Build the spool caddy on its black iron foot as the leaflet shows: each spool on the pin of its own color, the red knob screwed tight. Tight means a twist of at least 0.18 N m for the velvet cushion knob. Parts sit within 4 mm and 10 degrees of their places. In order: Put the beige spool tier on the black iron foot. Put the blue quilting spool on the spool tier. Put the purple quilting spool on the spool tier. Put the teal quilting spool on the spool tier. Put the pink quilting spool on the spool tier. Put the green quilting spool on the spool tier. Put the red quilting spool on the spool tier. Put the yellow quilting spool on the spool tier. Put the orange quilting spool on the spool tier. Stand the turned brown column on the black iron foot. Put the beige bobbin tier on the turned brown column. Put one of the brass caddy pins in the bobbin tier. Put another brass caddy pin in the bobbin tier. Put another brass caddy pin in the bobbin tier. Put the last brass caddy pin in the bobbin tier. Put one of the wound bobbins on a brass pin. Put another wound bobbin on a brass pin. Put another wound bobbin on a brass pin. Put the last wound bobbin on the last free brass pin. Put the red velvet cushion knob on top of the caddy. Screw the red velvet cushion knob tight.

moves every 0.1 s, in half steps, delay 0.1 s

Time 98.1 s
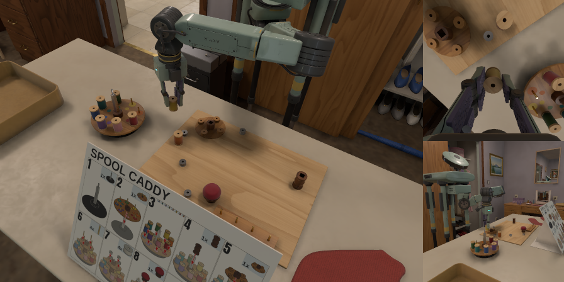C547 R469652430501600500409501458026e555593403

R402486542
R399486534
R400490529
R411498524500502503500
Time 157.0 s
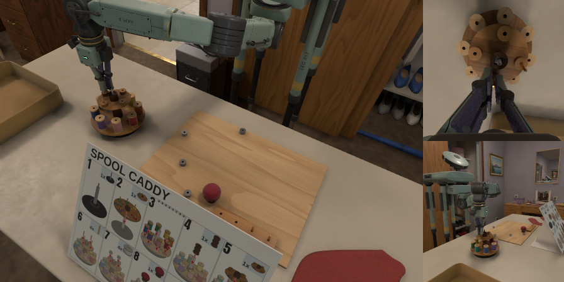C547 R421645431500600500463500407003e510590415

R500500500501500502510
hold
hold
hold
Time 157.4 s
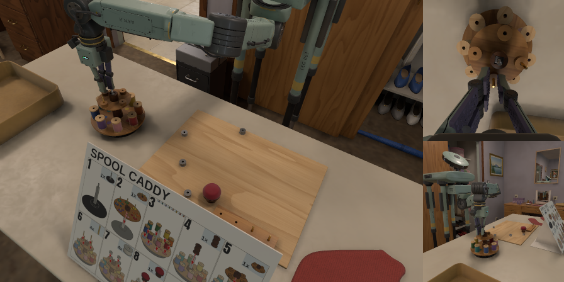C547 R421645431499600501463500407016e510591415

hold
hold
R505480497
R511460492500500500504
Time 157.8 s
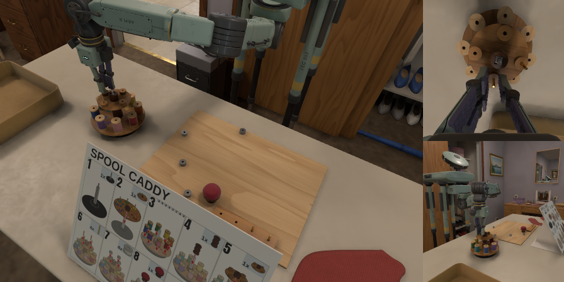C547 R421644431500600501463500407016e510590415

R534450479e530484491
R558454464e551498476
R576470451
R586490444
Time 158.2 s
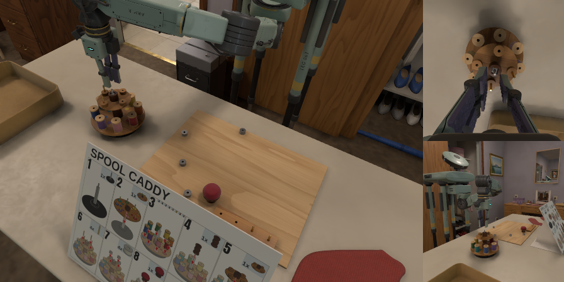C547 R432634424499600500463500407020e521588411

R589504442
R590514441
R590518444
R589520442
